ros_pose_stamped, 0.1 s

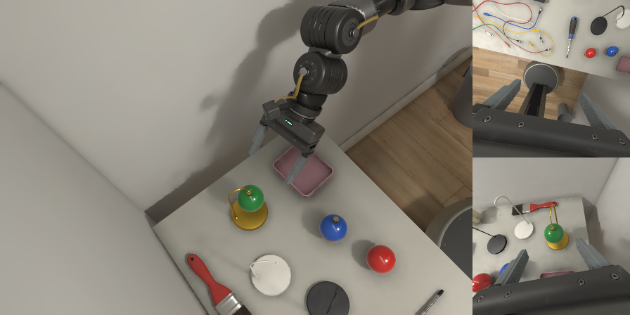R 555 -543 174, 66 12 -74, 17 -98 0, 90. L 383 -60 414, 0 0 -100, 0 -100 0, 110. Camera 740 -261 937, -16 -40 -90, -80 59 -12
right_pose: {position: {x: 0.5546, y: -0.5435, z: 0.1741}, orientation: {x: -0.929, y: -0.081, z: -0.358, w: 0.033}}
right_gripper: {position: 0.0900}
left_pose: {position: {x: 0.3829, y: -0.0597, z: 0.4139}, orientation: {x: -1.000, y: 0.000, z: 0.000, w: 0.001}}
left_gripper: {position: 0.1100}

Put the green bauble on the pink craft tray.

right_pose: {position: {x: 0.5743, y: -0.5479, z: 0.1488}, orientation: {x: -0.930, y: -0.081, z: -0.357, w: 0.033}}
right_gripper: {position: 0.0820}
left_pose: {position: {x: 0.3826, y: -0.0591, z: 0.4140}, orientation: {x: -1.000, y: -0.001, z: 0.000, w: 0.000}}
